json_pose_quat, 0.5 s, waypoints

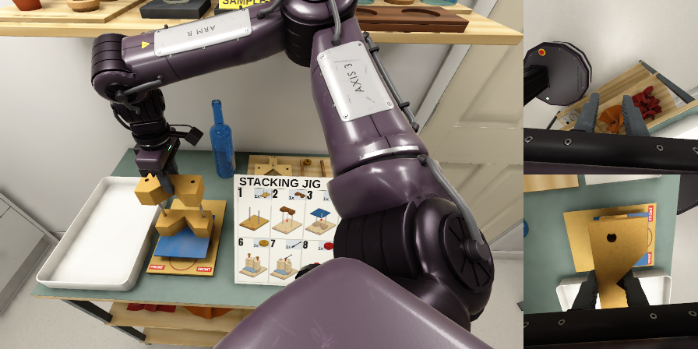R 520 -210 1089, 0 0 -100, -62 79 1, 31. L 409 249 1032, 0 0 -100, 100 0 0, 30. Base. Head -49 46. Camera 109 -62 1512, 45 -52 -72, -75 -66 0
{"right": {"position": [0.520, -0.210, 1.089], "rotation": [0.001, 0.326, -0.945, -0.002], "gripper": 0.031}, "left": {"position": [0.409, 0.249, 1.032], "rotation": [0.003, 0.707, 0.707, -0.001], "gripper": 0.030}, "base": [0.000, 0.000, 0.000], "head": [-0.855, 0.802]}

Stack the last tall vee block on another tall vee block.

{"right": {"position": [0.519, -0.212, 1.076], "gripper": 0.019}, "left": {"position": [0.410, 0.250, 1.032], "rotation": [0.003, 0.707, 0.707, -0.002]}}
